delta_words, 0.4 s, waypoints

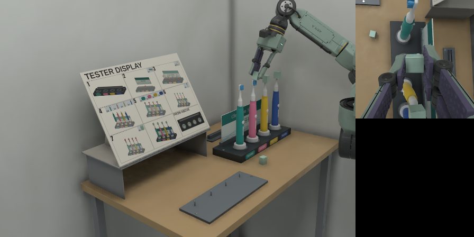R 280 294 1384, -42 88 -21, -69 -17 70, 21. Base. Camera 1442, -1 31 95, 100 4 0

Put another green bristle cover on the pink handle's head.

R left 6 down 3 near 2 tipaway 0 close 21 B500500500
